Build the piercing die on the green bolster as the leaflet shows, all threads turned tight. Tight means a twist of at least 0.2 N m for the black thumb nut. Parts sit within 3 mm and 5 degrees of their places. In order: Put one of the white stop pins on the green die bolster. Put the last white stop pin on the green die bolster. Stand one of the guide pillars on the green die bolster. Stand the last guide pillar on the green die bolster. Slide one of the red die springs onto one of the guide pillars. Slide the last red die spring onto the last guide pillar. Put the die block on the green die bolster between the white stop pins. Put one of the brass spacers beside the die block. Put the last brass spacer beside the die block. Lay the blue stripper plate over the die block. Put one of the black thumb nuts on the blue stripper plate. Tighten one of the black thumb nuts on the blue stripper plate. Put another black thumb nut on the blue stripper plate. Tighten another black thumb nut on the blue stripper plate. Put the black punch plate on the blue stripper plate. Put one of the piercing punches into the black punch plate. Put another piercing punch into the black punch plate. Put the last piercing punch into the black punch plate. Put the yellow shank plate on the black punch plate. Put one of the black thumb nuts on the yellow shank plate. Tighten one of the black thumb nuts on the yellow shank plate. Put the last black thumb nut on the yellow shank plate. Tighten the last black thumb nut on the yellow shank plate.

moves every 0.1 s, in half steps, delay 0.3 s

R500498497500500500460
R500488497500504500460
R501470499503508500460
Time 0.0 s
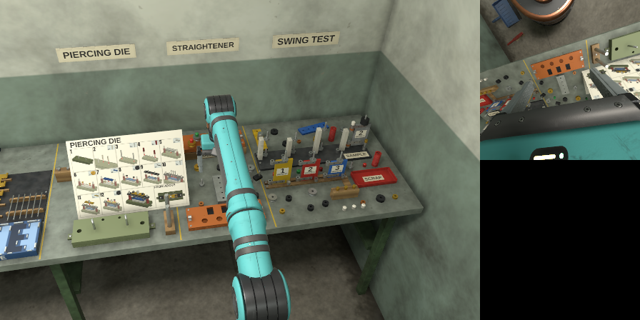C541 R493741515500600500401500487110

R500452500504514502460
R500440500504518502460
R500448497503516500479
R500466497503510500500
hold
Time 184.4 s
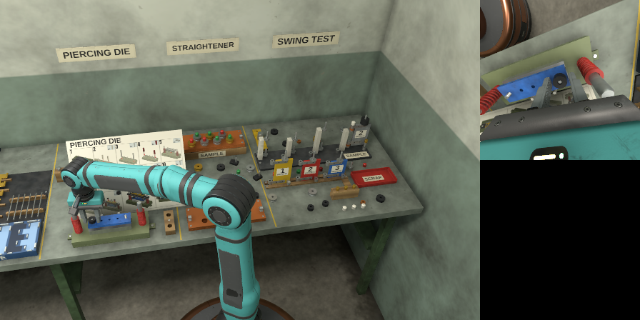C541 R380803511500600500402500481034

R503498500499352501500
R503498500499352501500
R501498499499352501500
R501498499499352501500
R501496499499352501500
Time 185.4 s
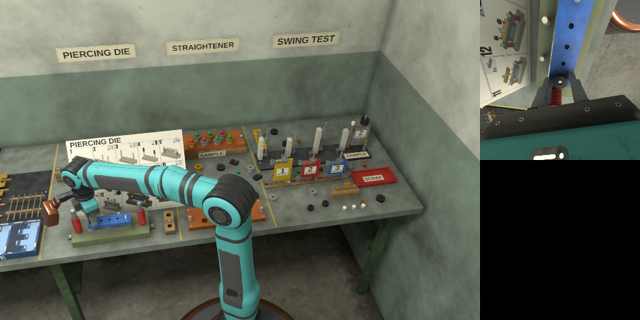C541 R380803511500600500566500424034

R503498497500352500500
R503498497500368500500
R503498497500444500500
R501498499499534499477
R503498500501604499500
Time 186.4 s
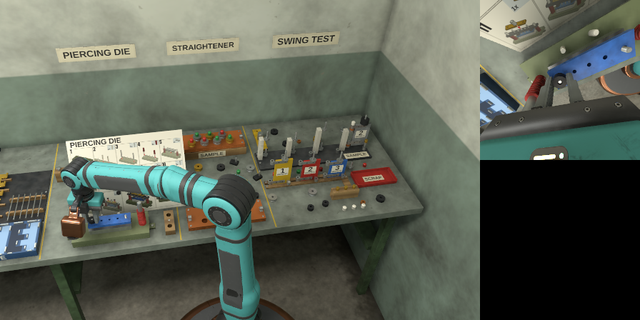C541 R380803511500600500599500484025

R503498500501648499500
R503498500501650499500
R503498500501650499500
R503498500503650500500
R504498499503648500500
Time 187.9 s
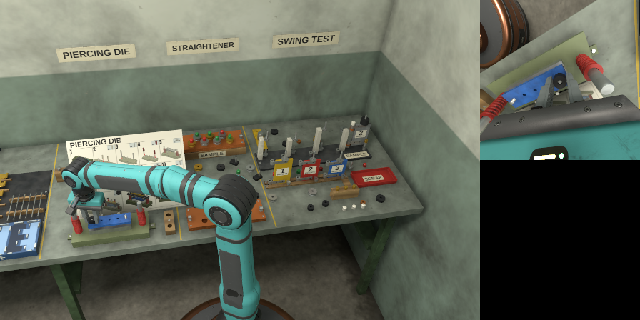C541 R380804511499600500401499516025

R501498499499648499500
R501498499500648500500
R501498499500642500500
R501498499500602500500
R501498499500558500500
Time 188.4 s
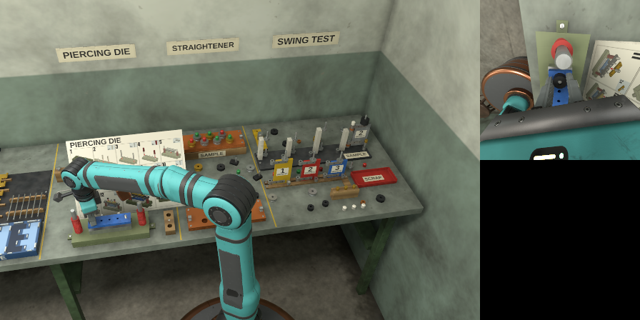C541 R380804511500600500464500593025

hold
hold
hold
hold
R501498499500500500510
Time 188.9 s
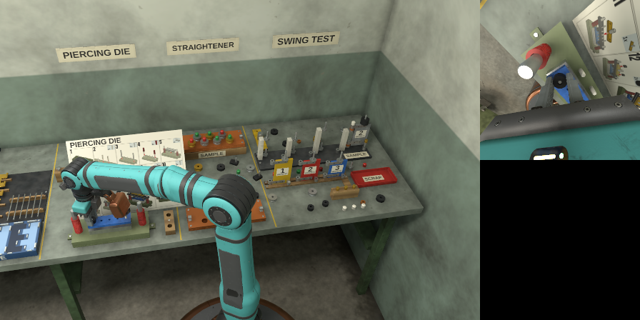C541 R380804511500600500519500598025

R501498499500494500509
R501498499500454500500
R501496499500410500500
R504496499499374501500
R504496499499360501500
R503496497500354500500
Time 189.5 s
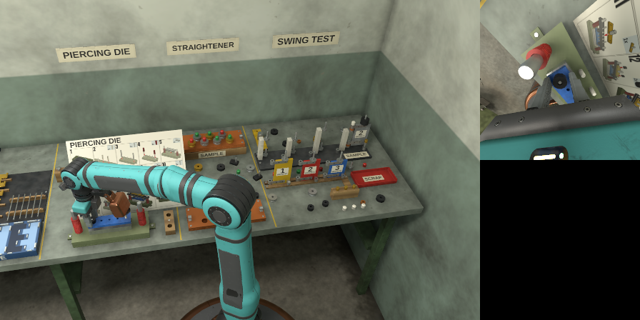C541 R380804511500600500513500599035

R501498499500352500500
R501498499501352501500
R501498499501352501500
R501496499500352503500
R501496499500352500500
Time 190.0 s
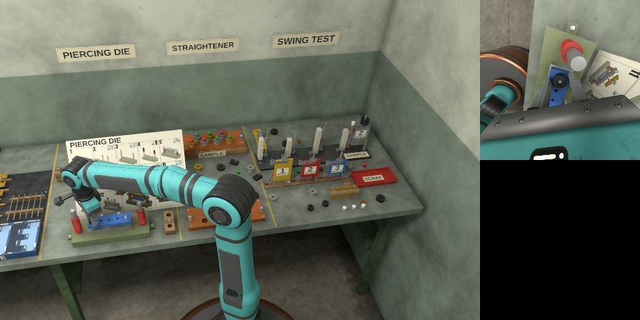C541 R380804511501600499427501568034

R501498499500352500500
R501498499500352500500
R503498497499352501500
R504496499499352501500
R503496500499352501500
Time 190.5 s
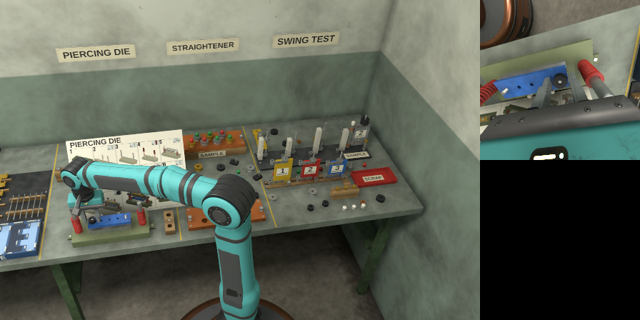C541 R380804511501600500404501471034

R501496499499352501500
R501498499499352501500
R501498499499352501500
R501498499499352501500
R501498499499352501500
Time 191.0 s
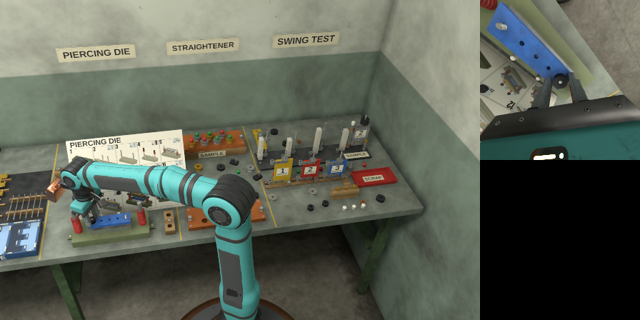C541 R380804511501600500477500403034

R501498499500352500500
R503496500500352500500
R504496499500352500500
R503496497500352500500
R501498499500352500500
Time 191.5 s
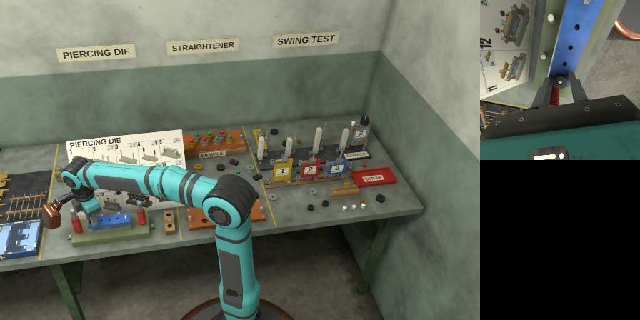C541 R380804511500600500573500431034

R501498499500366500500
R501498499499442499500
R501498499499530499477
R501498499500598500500
R503498500500628500500
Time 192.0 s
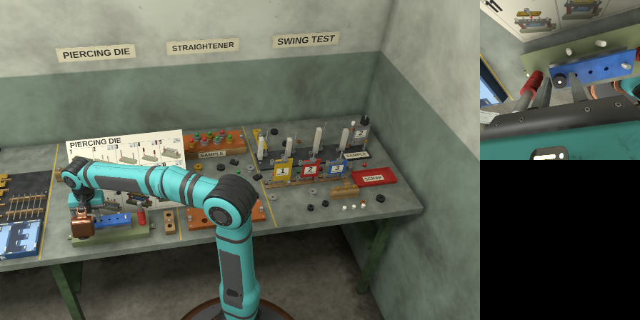C541 R380804511500600500596500527034

R501498499500638500500
R501498499500642500500
R501498499501642499500
R501498499501642499500
R501498499501642499500
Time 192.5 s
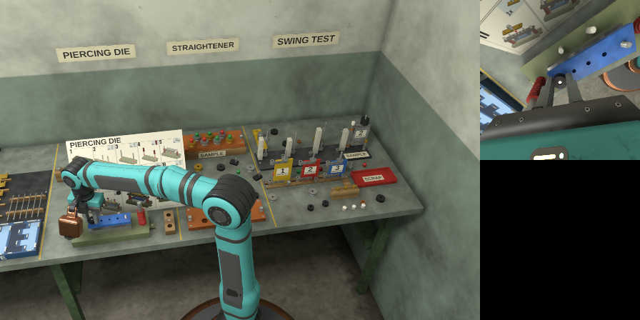C541 R380804511500600499597500477023

R501498499500642500500
R501498499501642501500
R501498499503642500500
R501498499501642499500
R501498499501642499500
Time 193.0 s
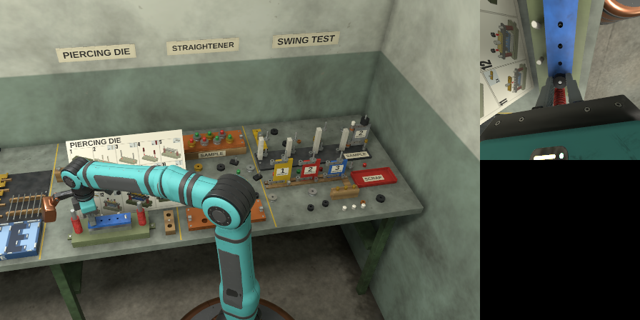C541 R380804511501600499533499405023

R503498500501642499500
R503498500501638499500
R503498500501626499500
R503498500501612499500
R503498500501600499500
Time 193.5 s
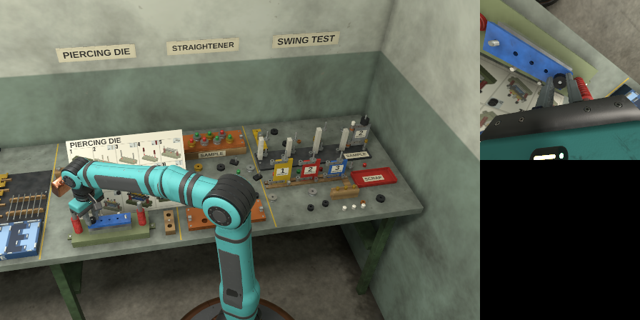C541 R380804511500600499438499422023

R503498500501594499500
R503498500501592499500
R503498500501592499500
R503498500500592497500
R503498500500592497500
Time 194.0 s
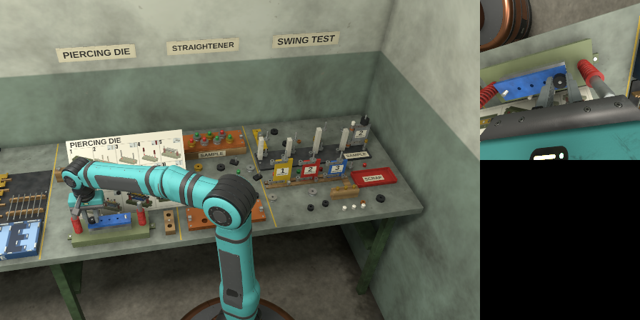C541 R380804511499600499401499490023

R503498500500592497500
R503498500500594497500
R503498500501594499500
R503498500501590499500
R501498499501574499500
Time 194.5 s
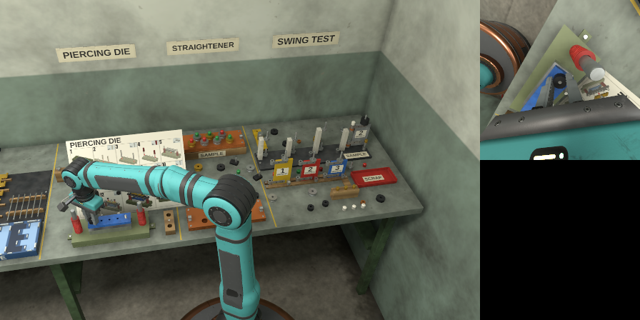C541 R380804511500600500415500552023

R501498499500478500500
hold
hold
R501496499
hold
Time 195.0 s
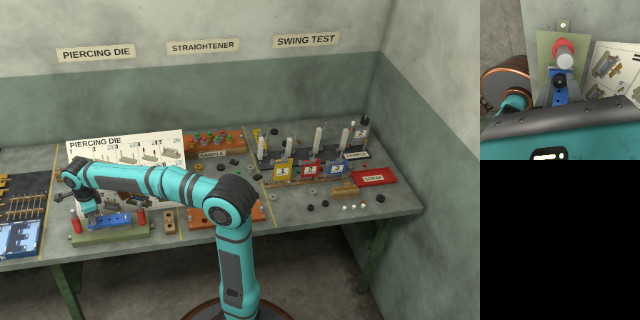C541 R380804511500600500450500587025

R501496499500508500500
R501496499500530500500
R501496499500542500500
R501496499500536500500
hold
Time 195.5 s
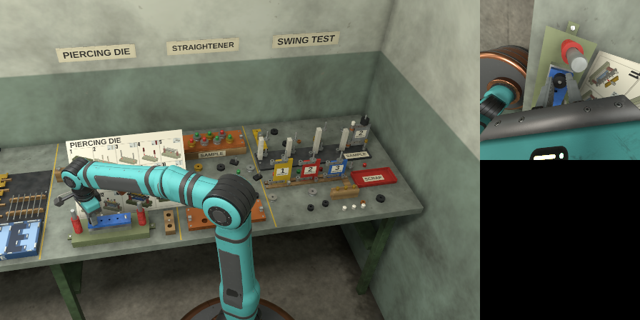C541 R380804511500600500434500575023

hold
hold
hold
R501498499501502501513
hold
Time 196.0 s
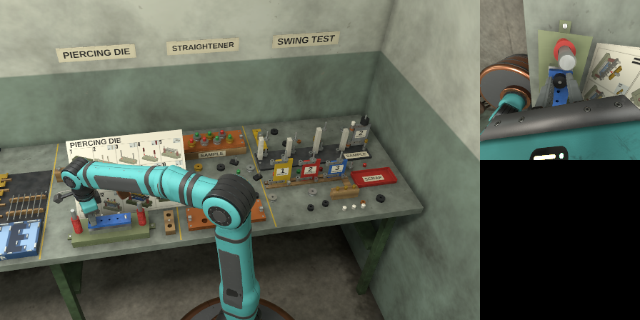C541 R380804511500600500449500586025

hold
hold
R503494497
R503480497
R503462497
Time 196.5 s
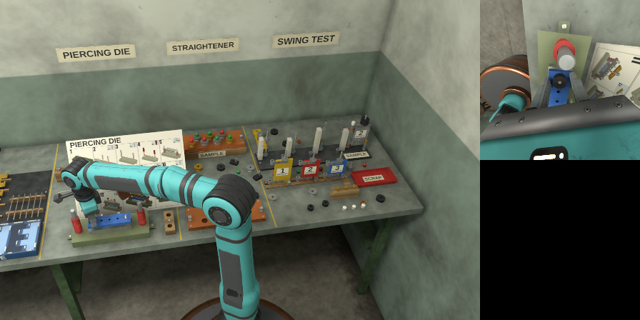C541 R380804511500600500450500587038

R501462499
hold
hold
hold
hold
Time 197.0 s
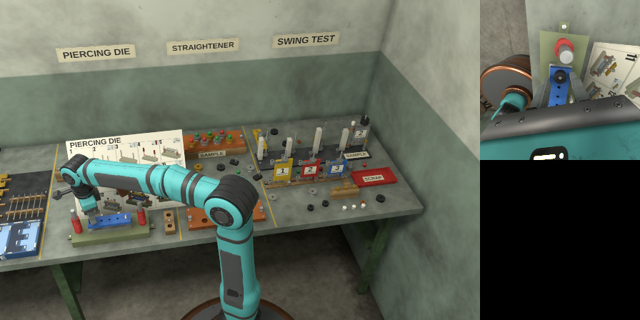C541 R380799511500600500450500587038

R504464499500488500500
R508428500497476500500
R525394503499462501500
R547380508500456500500
R576386513500452500500
R601404519500450500500
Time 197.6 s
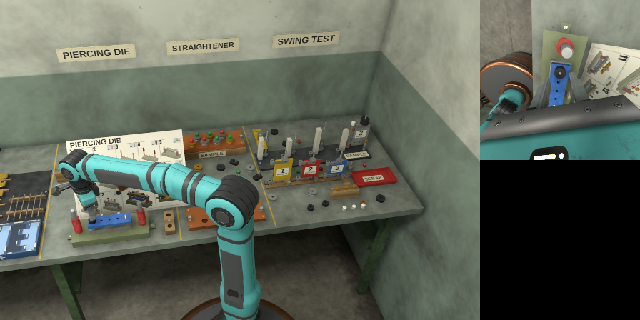C541 R380793511500600499444500583038

R623428524500448500500
R635448525500448500500
R644464526500448500500
R647476526501448501500
R648486527503448500500
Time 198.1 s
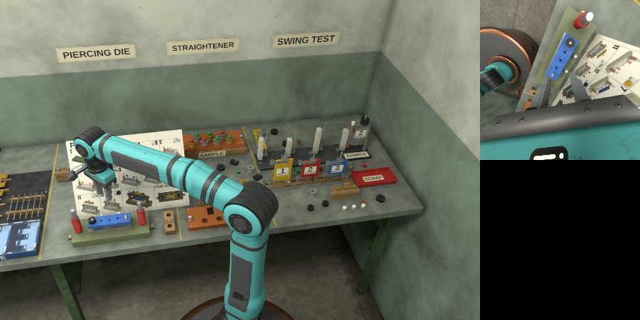C541 R398773515500600499419500558038

R648492527501448499504
R648498527501448499500
R648504527501450499500
R649508526501450499500
R648510527501448499500
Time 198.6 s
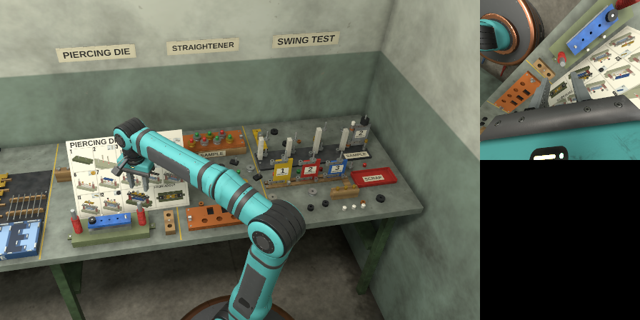C541 R427769520499600499403500525042

R648512527501448499500
R648514527501448499500
R648516527501448499500
R648518527501448499500
R647520528501448499500
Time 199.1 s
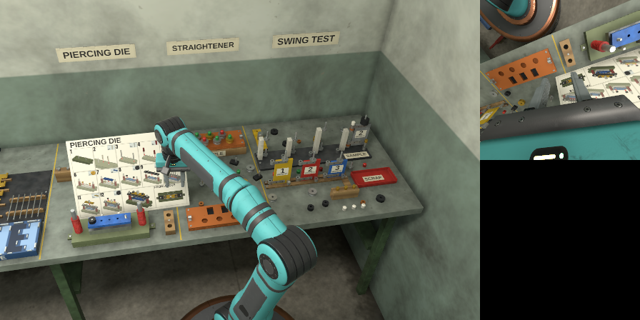C541 R457771526499600499401499489042

R647522528501450499500
R647524528501450499500
R647526528501448499500
R647528528501448499500
R647528528501448499500
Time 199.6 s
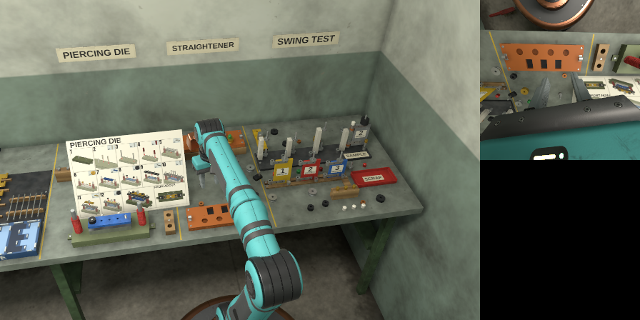C541 R486775532499600499411499454042

R647530528501448499500
R645530527500448497500
R645532527500448497500
R647534528500448497500
R648536527501450499500
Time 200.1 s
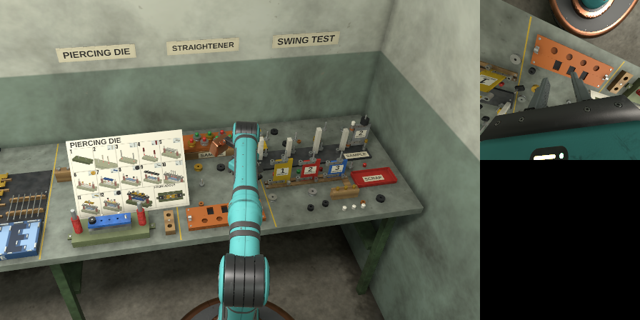C541 R516781537499600500434499425042

R647538528501450499500
R645538527500448497500
R645540527500448497500
R645542527500448497500
R645542527500448497500
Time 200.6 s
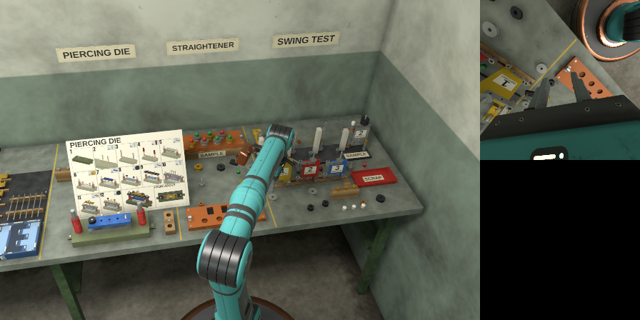C541 R544788543499600500465499406042

R644546528500448497500
R642548527499450499500
R639554527500450500500
R634558524500450500500
R611564521501454499500
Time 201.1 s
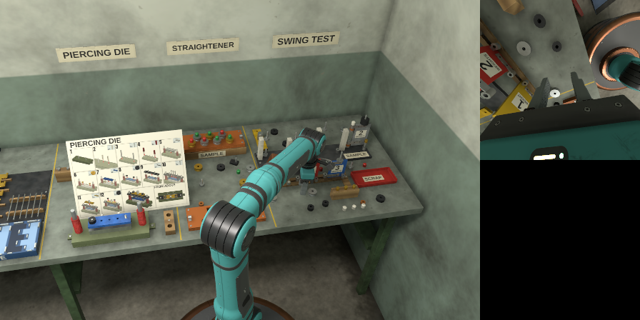C541 R573797548499600500501500400042

R585562516500462497500
R551546510500476497500
R524526505
hold
hold
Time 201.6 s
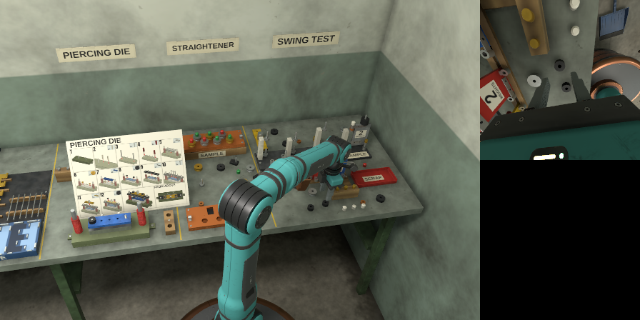C541 R596809553499600499533500405042

hold
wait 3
R497498500
hold
hold
hold
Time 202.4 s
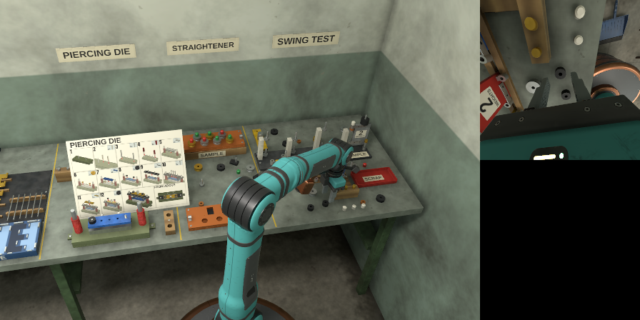C541 R598811553500600499536499407042

R496516496501498499500
R494534494
R494550494
R496552496
R497538497
R497522497
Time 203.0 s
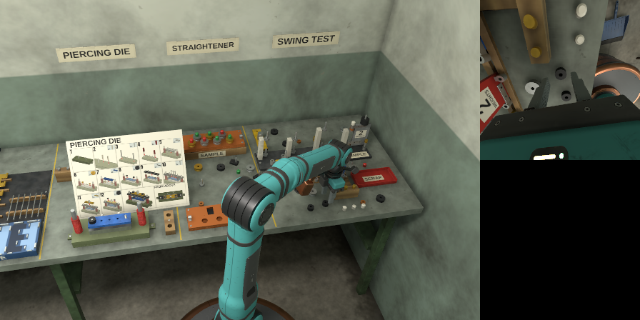C541 R598813553500600500536500407042

hold
hold
hold
R499496499500500500460
R499496499500500500460
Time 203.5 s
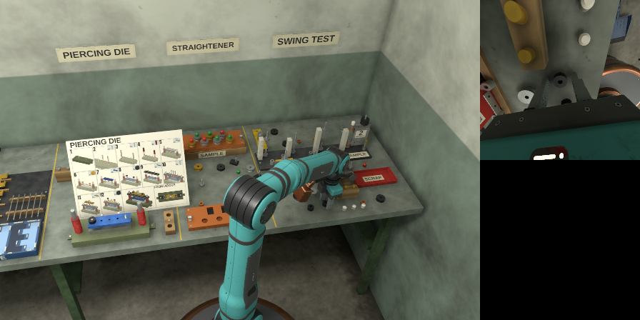C541 R597821553500600500536500407042

R499496499500500500466
R499498499
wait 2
R503472494
R509448489
R525422476
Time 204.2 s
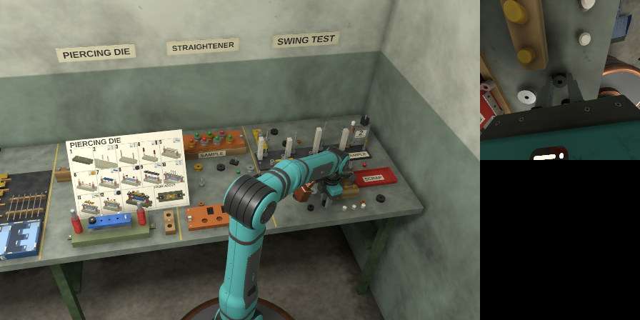C541 R597821553500600500536500407025

R543410464
R559406452
R569410442
R573414438500500500500
R576418435
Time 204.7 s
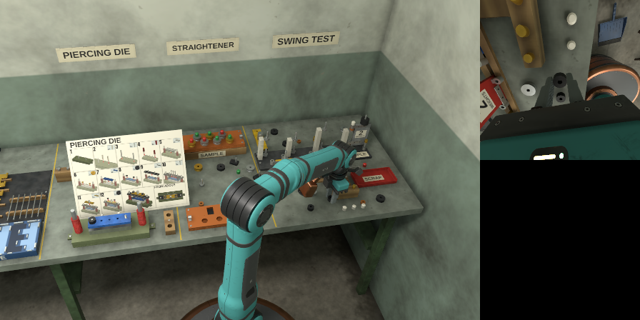C541 R602809549500600500536500407025

R575426439
R568434443
R546454461
R525474476
hold
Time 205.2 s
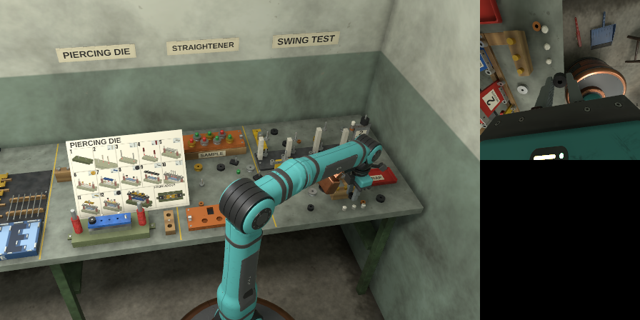C541 R617793537499600500536501407025

hold
hold
hold
B500501500
B500504500
B499509500
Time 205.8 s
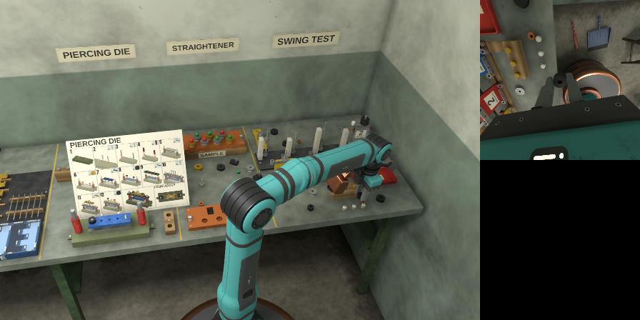C541 R622789533500600500536500407025

B499514500
B499519500
B499523500
B498527500
B498532500
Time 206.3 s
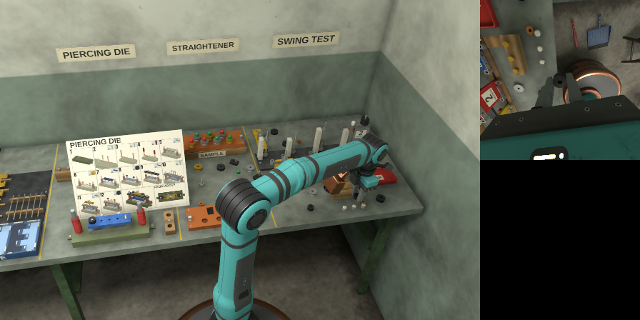C541 R617789532500600500536500407025

B497536500
B497540500
B497544500
B497548500
B497551500
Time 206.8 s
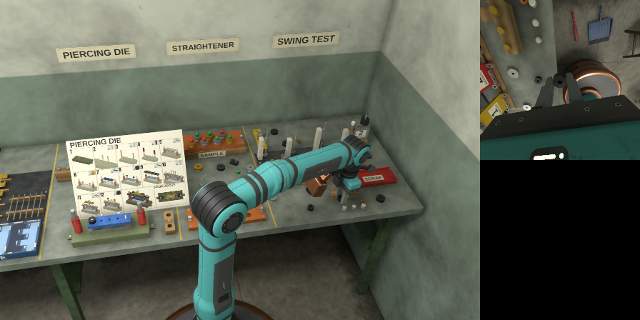C541 R601789529500600500536500407025

B496555500
B496558500
B496561500
B496563500
B496566500
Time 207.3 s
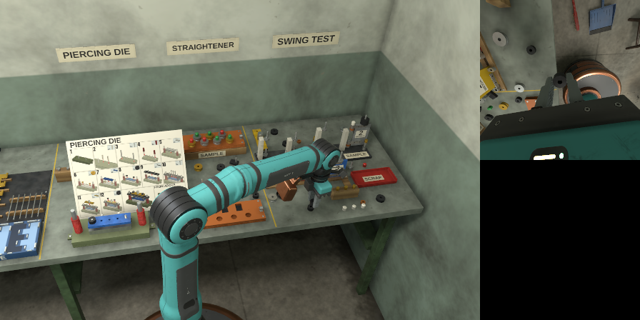C541 R574789523500600500536500407025

B496568500
B496570500
B495572500
B495573500
B495574500
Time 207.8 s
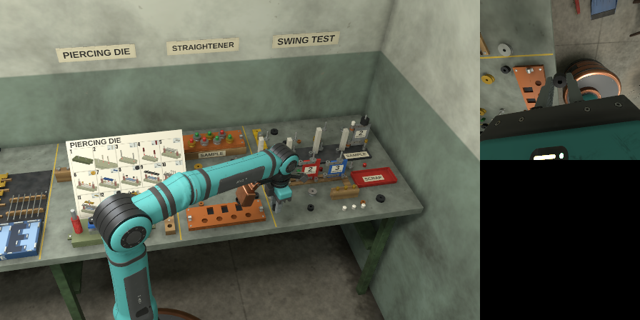C541 R539789516500600500536500407025

B495574500
B495575500
B495575500
B495575500
B495574500
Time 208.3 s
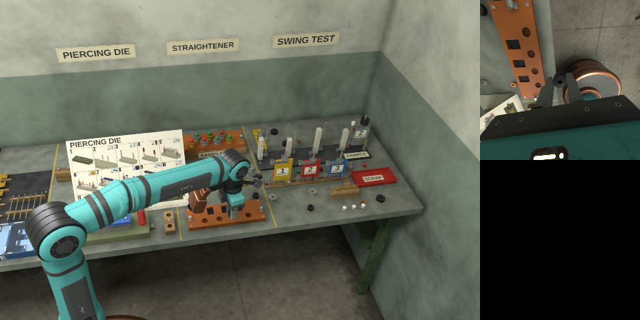C541 R499789508500600500536500407025

B495574500
B495573500
B495572500
B496570500
B496568500
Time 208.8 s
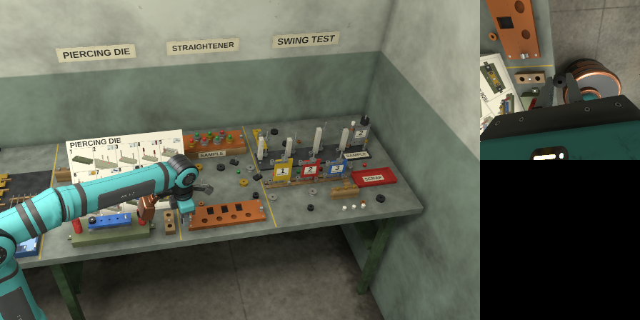C541 R460789499500600500536500407025

B496565500
B495563500
B496560500
B496558500
B496554500
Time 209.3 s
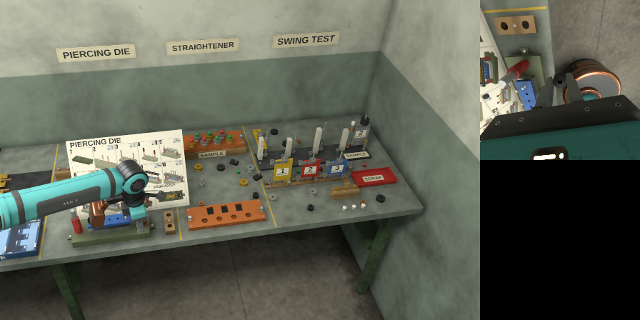C541 R423789492500600500536500407025

B496551500
B497547500
B498544500
B498540500
B498536500
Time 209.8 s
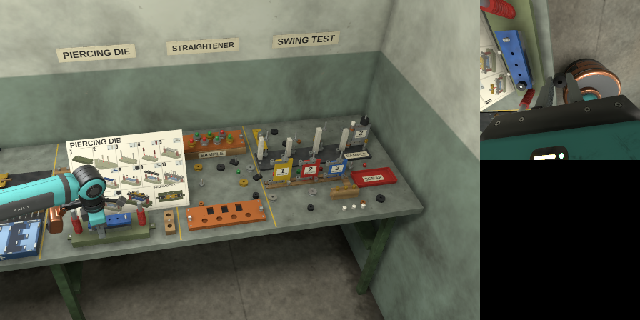C541 R394789486500600500536500407025

B498531500
B498527500
B498522500
B499518500
B499513500
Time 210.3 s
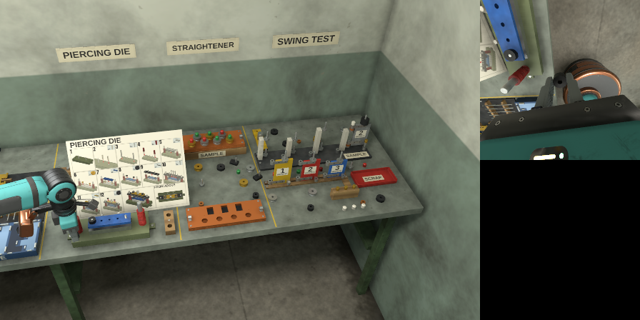C541 R374789482500600500536500407025

B499508500
B500504500
hold
hold
hold
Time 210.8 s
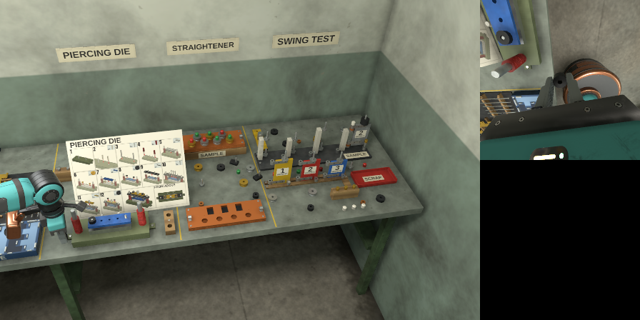C541 R367789480500600500536500407025

hold
R519498517
R543500536
R569502561
R585504574
R595504581
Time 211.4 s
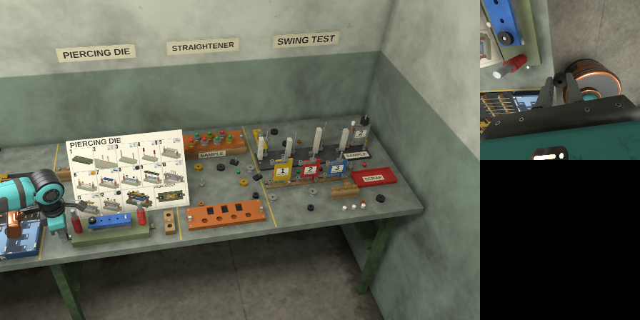C541 R368789481500600500536500407025

R597506584
R599508585
R597512584
R597520584
R592528581
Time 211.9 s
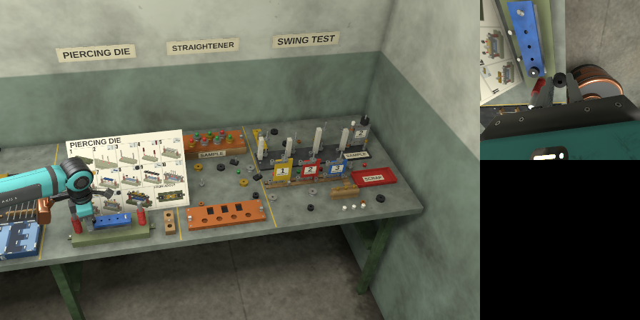C541 R386790497499600500536500407025

R578536569
R558540552
R535528530
hold
R506502503
